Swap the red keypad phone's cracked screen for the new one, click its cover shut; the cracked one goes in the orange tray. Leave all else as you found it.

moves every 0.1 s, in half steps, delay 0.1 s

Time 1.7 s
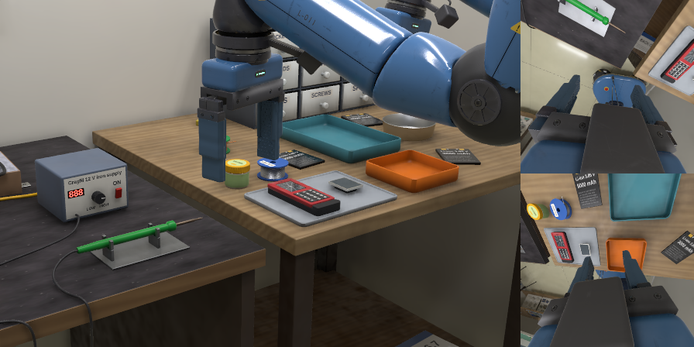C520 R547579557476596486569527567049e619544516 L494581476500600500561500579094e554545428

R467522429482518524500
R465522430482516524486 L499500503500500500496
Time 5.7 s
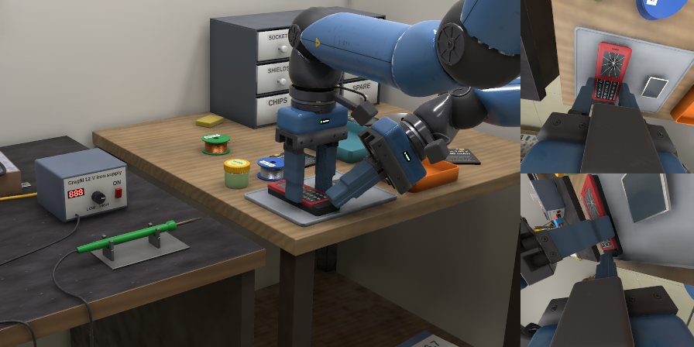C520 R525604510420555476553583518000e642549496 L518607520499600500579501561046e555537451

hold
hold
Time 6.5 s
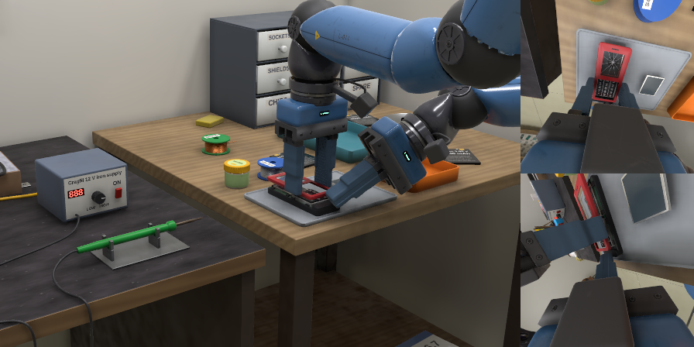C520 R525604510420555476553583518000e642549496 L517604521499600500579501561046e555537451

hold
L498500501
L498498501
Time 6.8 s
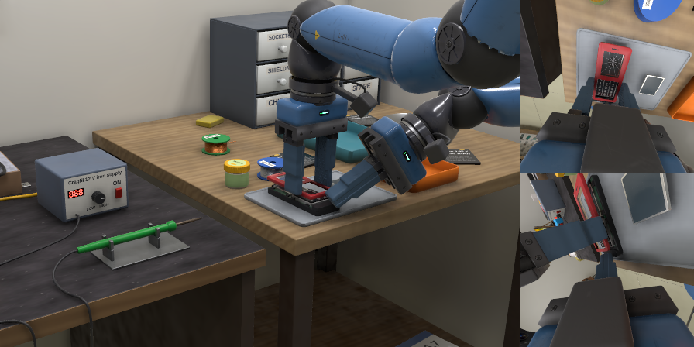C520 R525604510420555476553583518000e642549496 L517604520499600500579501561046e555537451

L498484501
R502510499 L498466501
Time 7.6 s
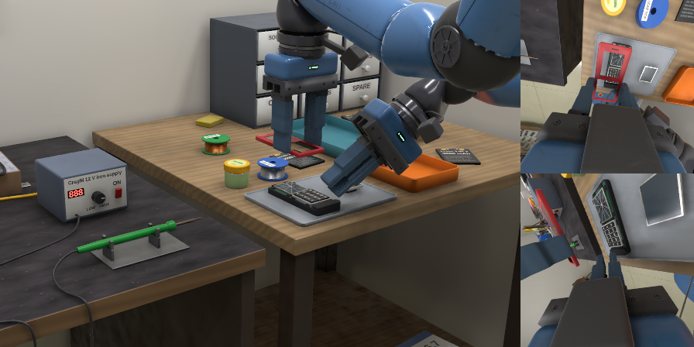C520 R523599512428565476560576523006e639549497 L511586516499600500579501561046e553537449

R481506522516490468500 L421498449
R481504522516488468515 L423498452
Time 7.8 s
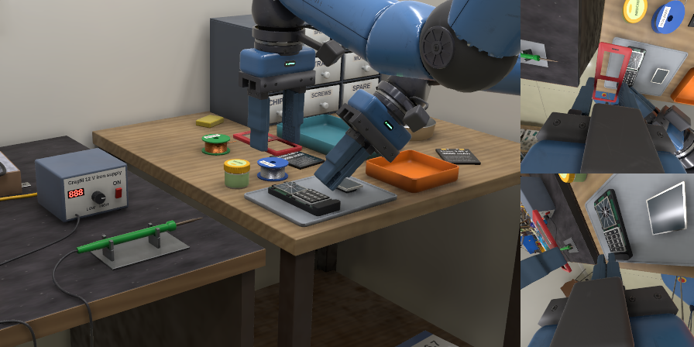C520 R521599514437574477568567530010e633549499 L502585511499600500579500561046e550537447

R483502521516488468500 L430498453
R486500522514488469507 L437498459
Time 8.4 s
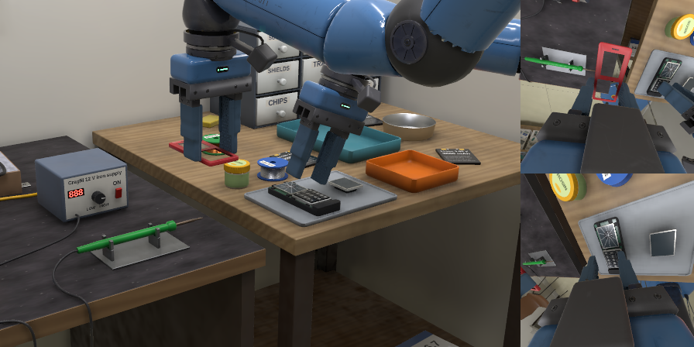C520 R516600522470595487581532550038e610542506 L482585498499600500579501561046e541535444

R484500523515488471500
R485498520514490474500
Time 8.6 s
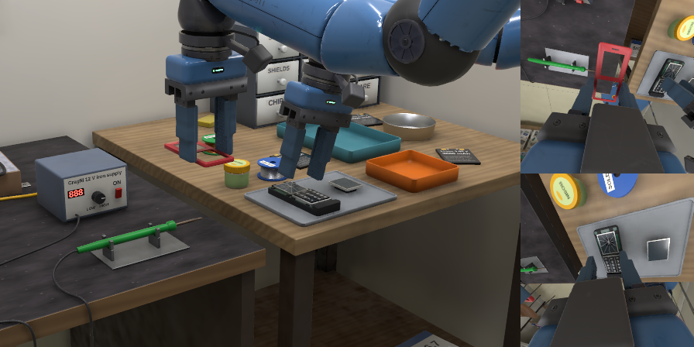C520 R514600524482598492581519555044e601538507 L482585498499600500579501561046e541534444

R492498515510492480500
R493498510507496486500
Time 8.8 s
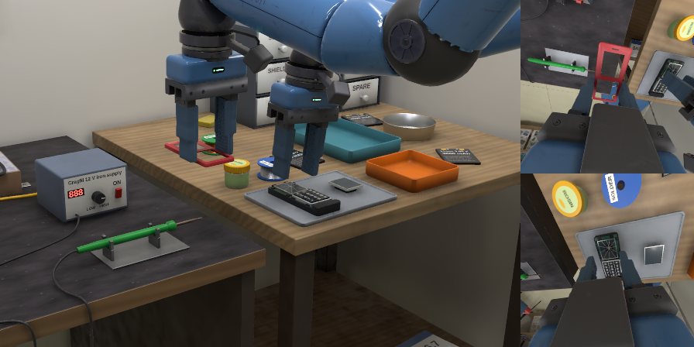C520 R512600527493600497580508559044e593533508 L482585498499600500579501561046e541534444

R497498504504498494500
R498498501502500499503
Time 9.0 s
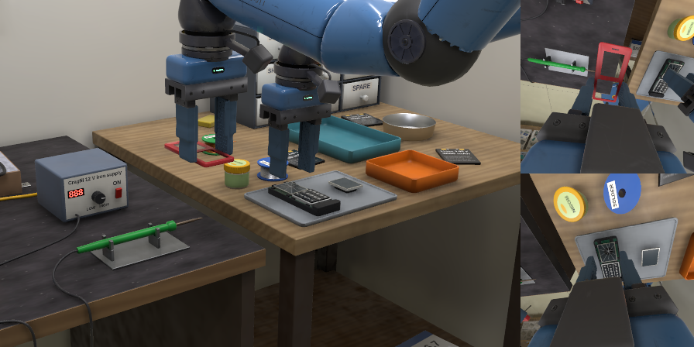C520 R511600528499600499580502560044e589530509 L482585498499600500579501561046e541534444

R502500499
hold
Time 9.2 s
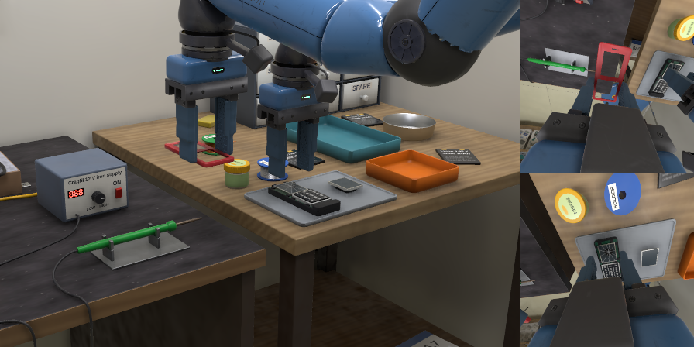C520 R511600528499600500580501561044e588530509 L482585498499600500579501561046e541534444

hold
hold
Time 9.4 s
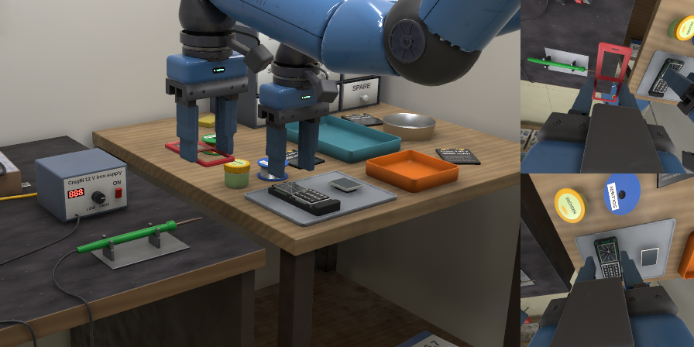C520 R511600528499600500580501560047e588530509 L482585498499600500579501561046e541534444

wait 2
L502498499
L504498498
hold
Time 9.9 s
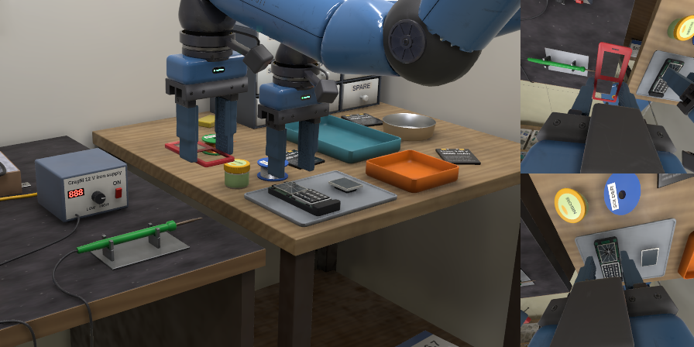C520 R511600528499600500580501560047e589530509 L482584498499600500579501561046e541534444

hold
hold
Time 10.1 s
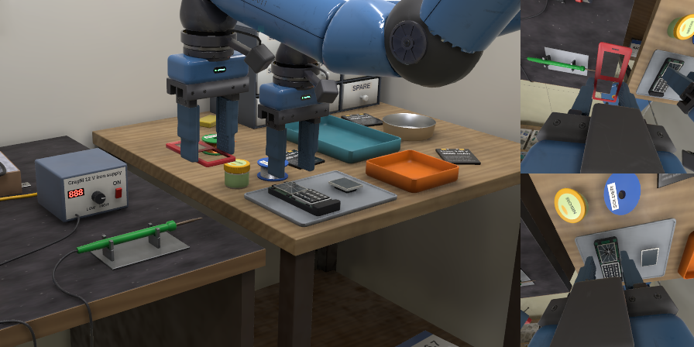C520 R511600528499600500580501560047e589530509 L482584498499600500579501561046e541535444

R501516502500498500496
R503530501
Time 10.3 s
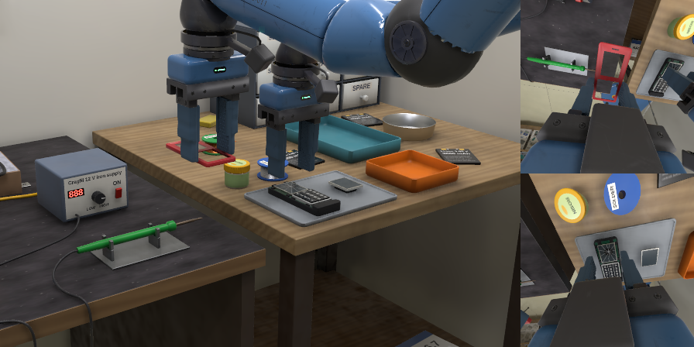C520 R511601528499600500580501561047e589530509 L482584498499600500579501561046e541535444

R502530499
R500522500
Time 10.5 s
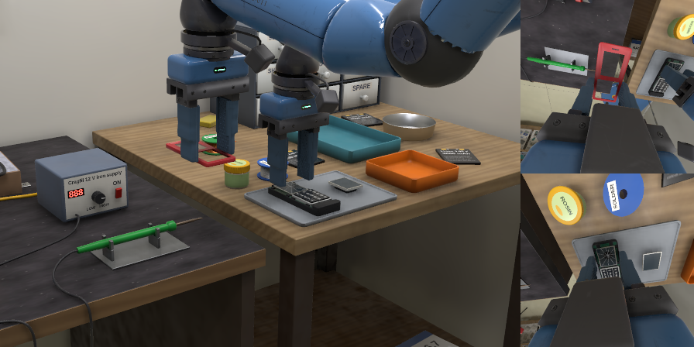C520 R512605528499600500579501561043e588530509 L482584498499600500579501561046e541535444

R500512500
hold
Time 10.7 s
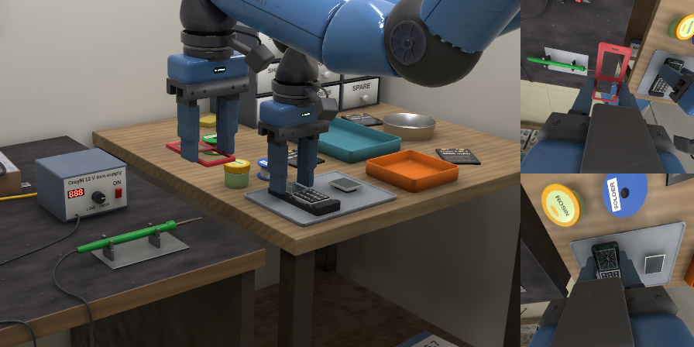C520 R511607528499600500579501561043e587529509 L482584498499600500579501561046e541535444

hold
R500498500500500500496
hold
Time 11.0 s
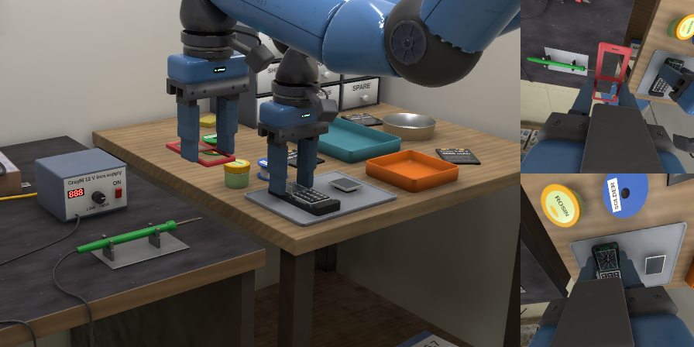C520 R511607528499600500579501561043e587529509 L482584498499600500579501561046e541535444

hold
R500500500500500500496
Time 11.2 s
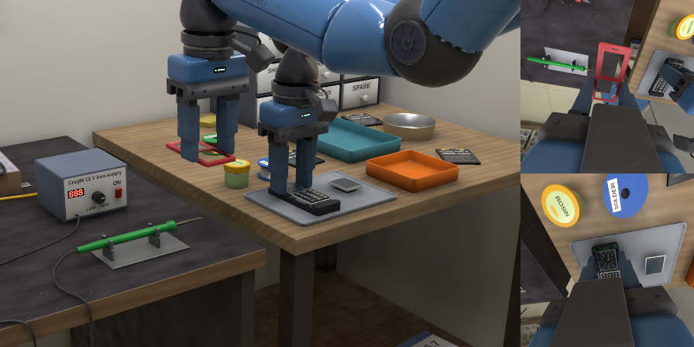C520 R511607528499600500579501561039e587529509 L482584498499600500579501561046e541535444

hold
R502500499500500500496
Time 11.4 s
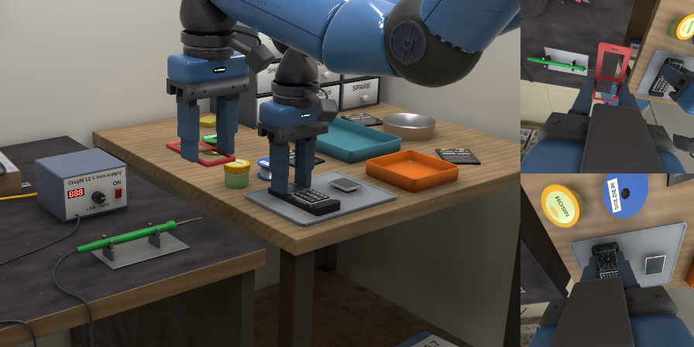C520 R511607528499600500579501561035e587529509 L482584498499600500579501561046e541535444

hold
hold
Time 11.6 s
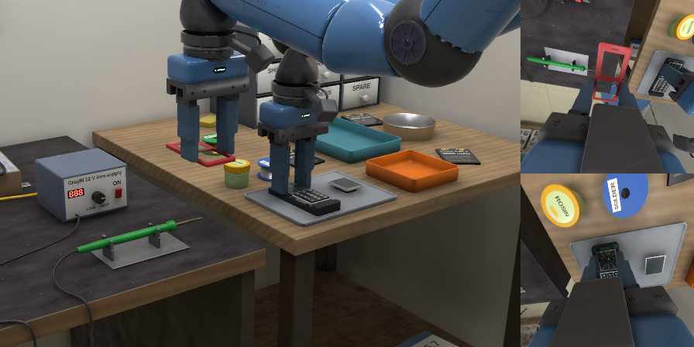C520 R511607528499600500579501561033e587529509 L482584498499600500579501561046e541535444

hold
R500500500500500500496
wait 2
R500480500
R504462503
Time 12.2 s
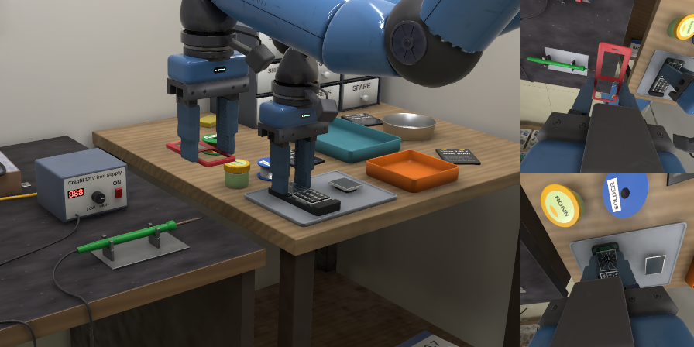C520 R511606528499600500579501561033e587529509 L482584498499600500579501561046e541535444

R526456512
R552460522
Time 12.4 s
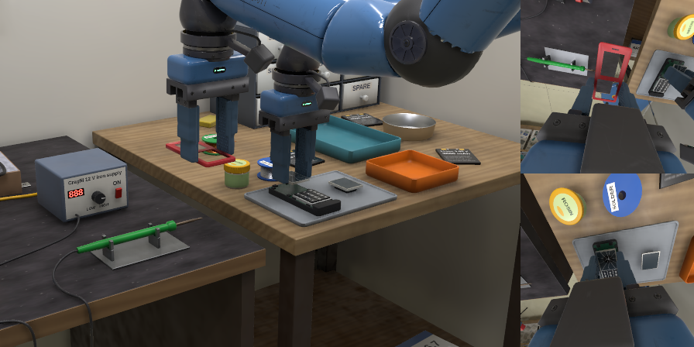C520 R512601529499600500579501561033e589530509 L482585498499600500579501561046e541535444

R573476534
R588496543
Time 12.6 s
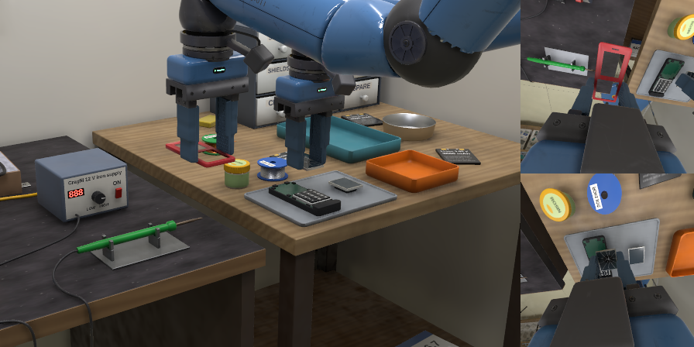C520 R519597532499600500579501561033e595534509 L482585498499600500579501561046e541535444

R594504545
R594504545
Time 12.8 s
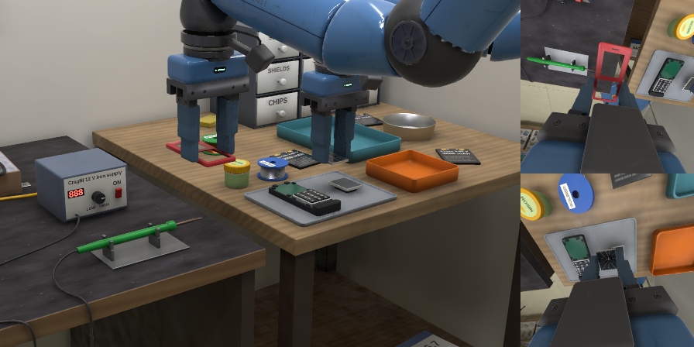C520 R529597537499600500579501561033e603539509 L482584498499600500579501561046e541535444

R592504546
R592504546
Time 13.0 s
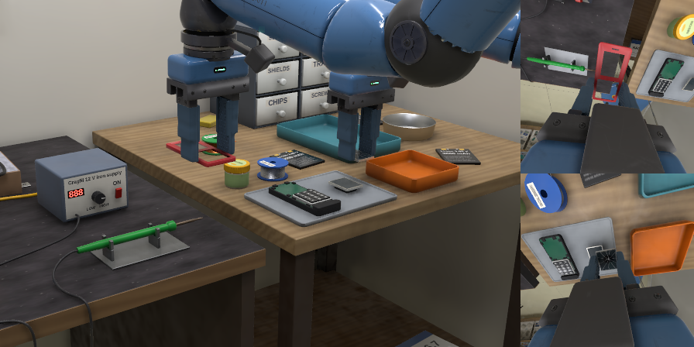C520 R539598542499600500579501561033e611543509 L482584498499600500579501561046e541535444

R588504543
R579504538
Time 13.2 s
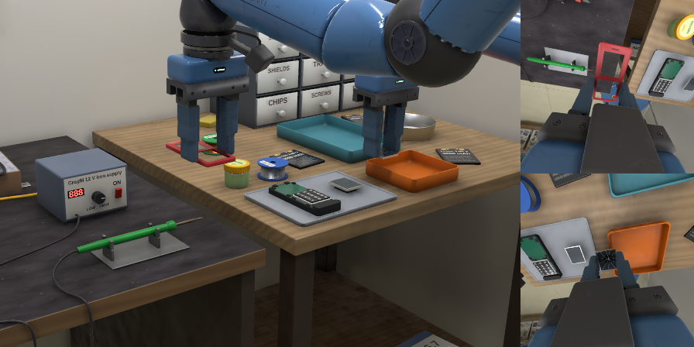C520 R549598547499600500579501561033e618545508 L482584498499600500579501561046e541535444

R560502529
R540502519
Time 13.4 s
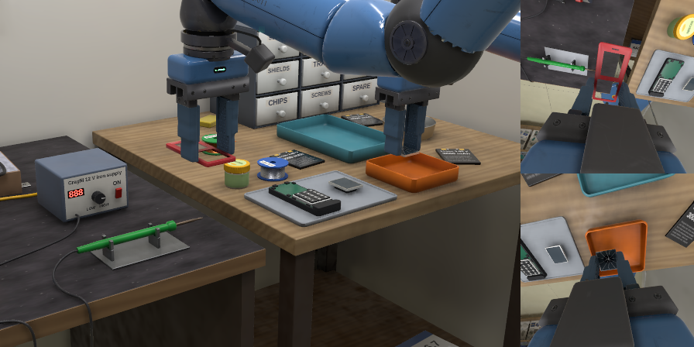C520 R558598551499600500579501561033e624547507 L482584498499600500579501561046e541535444

R518500509
R505500502
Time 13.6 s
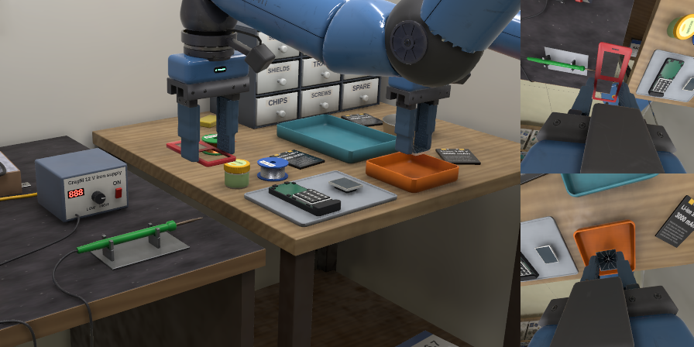C520 R561599552499600500579501561033e627547507 L482584498499600500579501561046e541535444

hold
hold
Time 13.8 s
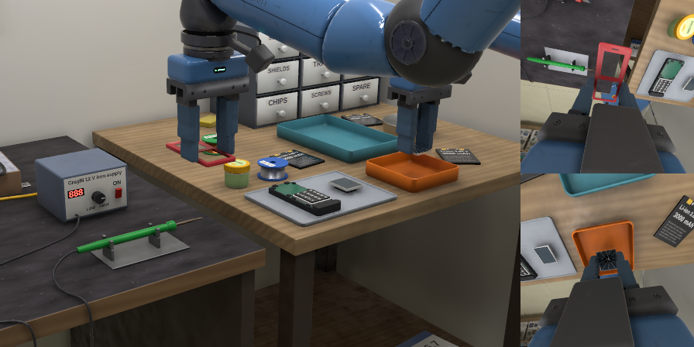C520 R561599553499600500579501561033e627547507 L482584498499600500579501561046e541535444

R499512498
R499526498
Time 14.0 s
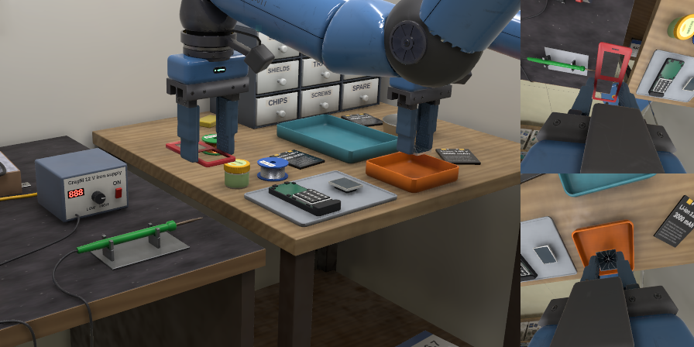C520 R561599553499600500579501561033e627547507 L482584498499600500579501561046e541535444

R499534498
R496538497501500502500
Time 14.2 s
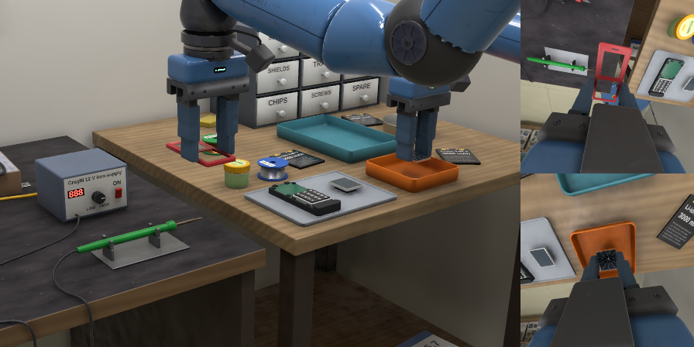C520 R561603552499600500579501561033e627547507 L482584498499600500579501561046e541535444

R496532497
R499520498500500500513
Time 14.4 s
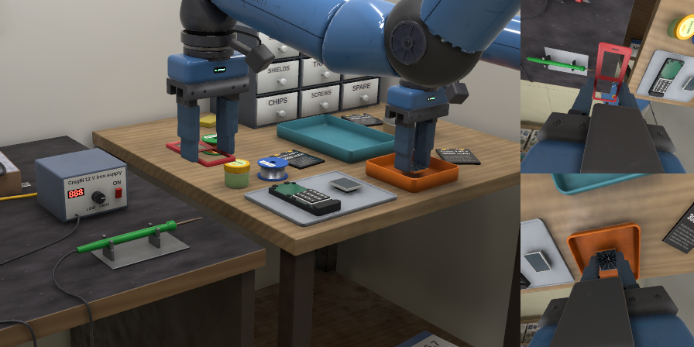C520 R561607552499600500579501561033e627547506 L482584498499600500579501561046e541535444

R502510499
hold
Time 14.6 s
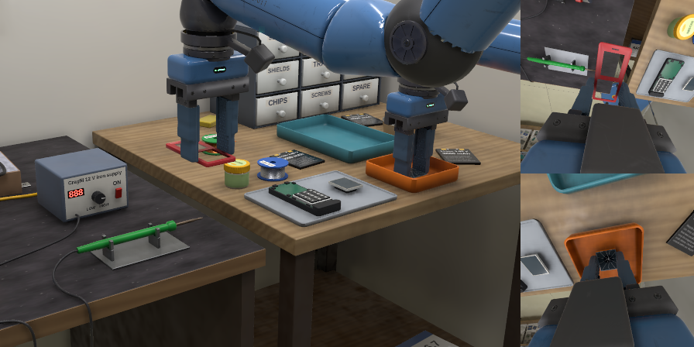C520 R561609552499600500579501561033e627547506 L482584498499600500579501561046e541535444

hold
hold
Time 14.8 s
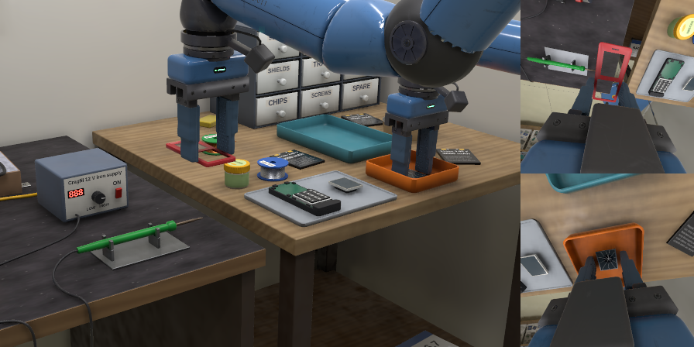C520 R561609552499600500579501561046e627547506 L482584498499600500579501561046e541535444

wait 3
R500478500
R497456499
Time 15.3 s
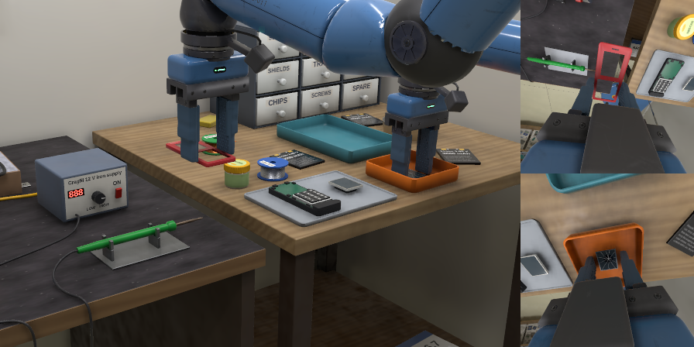C520 R561609552499600500579501561046e627547506 L482584498499600500579501561046e541535444

R481446487
R460446475
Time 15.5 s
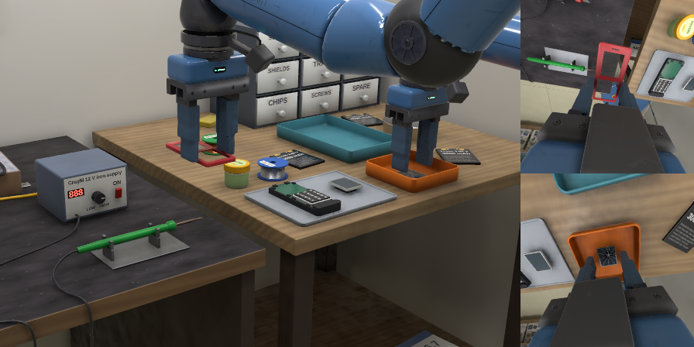C520 R561604552499600500579501561046e627547506 L482584498499600500579501561046e541535444

R438466461
R419492449
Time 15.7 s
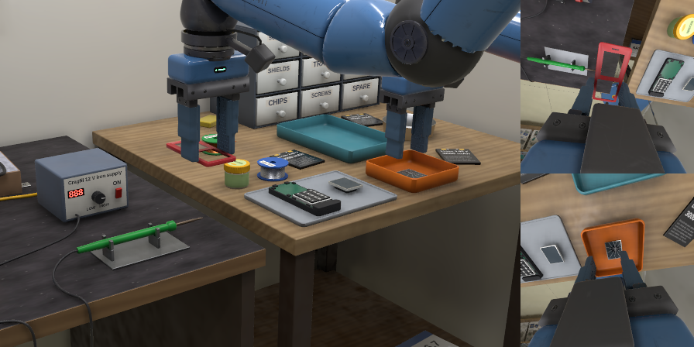C520 R556598549499600500579501561046e624547507 L482584498499600500579501561046e541535444

R416508447
R424512451
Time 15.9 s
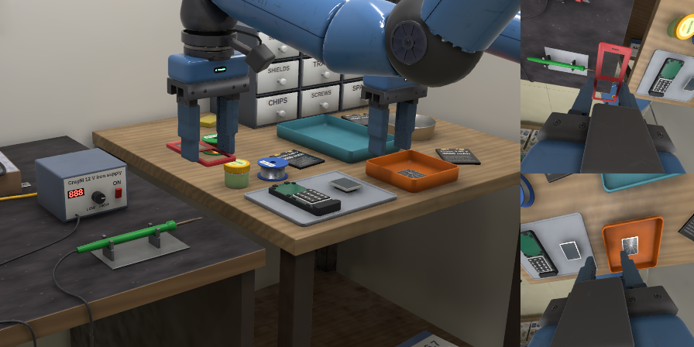C520 R547597544499600500579500561046e619545507 L482584498499600500579501561046e541535444

R444512464
R465512477
